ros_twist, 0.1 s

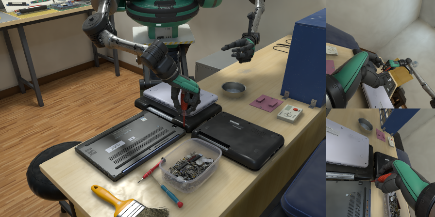R 581 4 100, 5 -4 -100, -21 98 -5, 9, tips 16 33 124, 23 58 125, 6 58 125, -10 43 56, -22 42 51. L 363 211 207, 37 -93 -2, -93 -36 -3, 42, tips 15 -18 124, 23 -75 126, 6 -75 125, -10 -40 66, -21 -39 60. Base. Camera 1373 -137 584, -85 8 -51, 11 99 -2

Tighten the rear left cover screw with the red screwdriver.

right_twist: {linear: {x: 0.001, y: 0.001, z: -0.008}, angular: {x: 0.00, y: 0.00, z: 0.00}}
right_gripper: {position: 0.001}
right_thumb: {thumb_x: 0.000, thumb_y: 0.000, thumb_z: 0.000}
right_index: {index_x: 0.000, index_y: 0.000, index_z: 0.000}
right_middle: {middle_x: 0.000, middle_y: 0.000, middle_z: 0.000}
right_ring: {ring_x: 0.000, ring_y: 0.000, ring_z: 0.000}
right_little: {little_x: 0.000, little_y: 0.000, little_z: 0.000}
left_twist: {linear: {x: 0.000, y: 0.000, z: 0.000}, angular: {x: 0.00, y: 0.00, z: 0.00}}
left_gripper: {position: 0.042}
left_thumb: {thumb_x: 0.000, thumb_y: 0.000, thumb_z: 0.000}
left_index: {index_x: 0.000, index_y: 0.000, index_z: 0.000}
left_middle: {middle_x: 0.000, middle_y: 0.000, middle_z: 0.000}
left_ring: {ring_x: 0.000, ring_y: 0.000, ring_z: 0.000}
left_little: {little_x: 0.000, little_y: 0.000, little_z: 0.000}
cmd_vel: {linear: {x: 0.000, y: 0.000}, angular: {z: 0.00}}
